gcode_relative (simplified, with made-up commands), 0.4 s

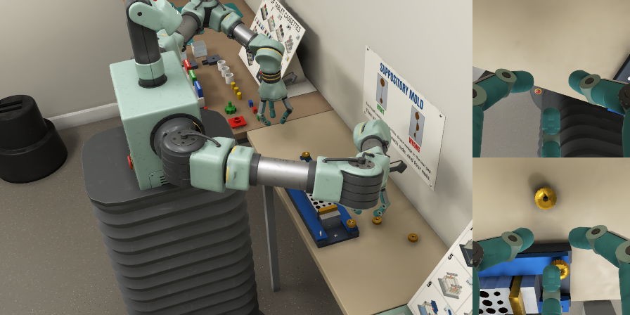R 515 -167 77, 0 0 -100, -55 -84 0, 37, tips 0 -27 147, 23 13 147, -23 13 147. L 407 293 114, 0 0 -100, 78 -63 0, 37, tips 0 27 147, 22 -14 146, -23 -13 146. Base. Camera -49 -1193 1164, 16 78 -61, 96 -28 -10

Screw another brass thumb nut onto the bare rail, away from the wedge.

T1 G91 G1 X16.0 Y2.4 Z-2.2 A0.2 B0.1 C47.9 S37.1
T2 G91 G1 X-0.3 Y0.3 Z0.1 A0.0 B0.0 C0.0 S36.5
